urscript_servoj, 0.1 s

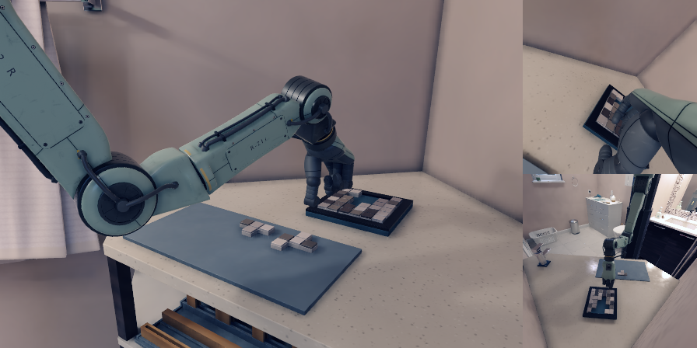R joints 5 21 93 14 -80 -22, 697 9 51, 0 -1 -100, 95 32 0, 29, tips 22 23 129, 22 89 130, 8 52 89, -13 48 80. Torso joints 617. Base. Camera 134 -538 362, 56 77 -31, 81 -59 -1
servoj([0.0917, 0.3675, 1.6258, 0.2443, -1.3927, -0.3908])
rq_move(192)
set_thumb([0.022, 0.023, 0.129])
set_index([0.022, 0.089, 0.130])
set_middle([0.008, 0.052, 0.089])
set_ring([-0.013, 0.048, 0.080])
set_torso([0.617])
set_base([0.000, 0.000, 0.0000])

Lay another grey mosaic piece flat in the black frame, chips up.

servoj([0.0709, 0.2350, 1.8217, 0.2354, -1.4585, -0.3538])
rq_move(191)
set_thumb([0.022, 0.024, 0.129])
set_middle([0.008, 0.053, 0.089])
set_ring([-0.013, 0.048, 0.079])
set_base([0.000, 0.000, -0.0005])
